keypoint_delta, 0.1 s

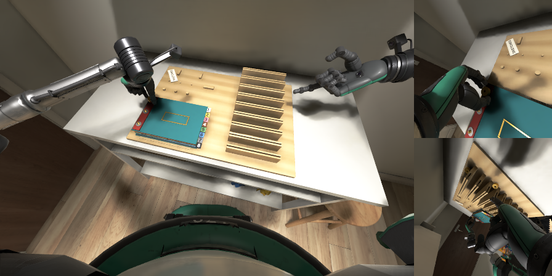R 289 249 361, -94 -26 21, -26 97 4, 56, tips 17 21 106, 27 143 97, 6 40 64, -10 38 59, -21 38 54. L -197 378 379, 0 100 1, 59 1 -80, 28, tips 15 -25 125, 24 -69 126, 6 -68 126, -10 -40 66, -22 -39 59. Base. Head 1 52. Camera 447, 0 87 49, 100 0 0

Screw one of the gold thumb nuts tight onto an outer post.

R500500500i500500500m500500501r500500500l501500500 L501501500493501510507501491t500494500i500507500m500506500r500500500l500500500 B500500500 E500500
